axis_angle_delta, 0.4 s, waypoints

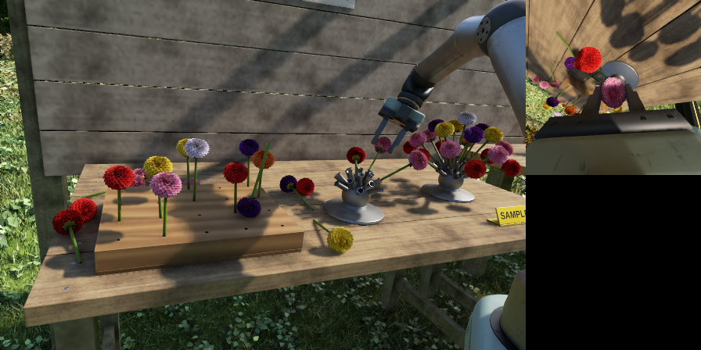R 411 -457 162, 25 43 -87, -91 -21 -37, 42. Base. Camera 205 537 349, 49 -82 -30, -84 -53 8

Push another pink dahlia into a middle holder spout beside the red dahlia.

position: 0.0 0.1 0.0; gripper: 6.3
base: 0.0 0.0 0.0
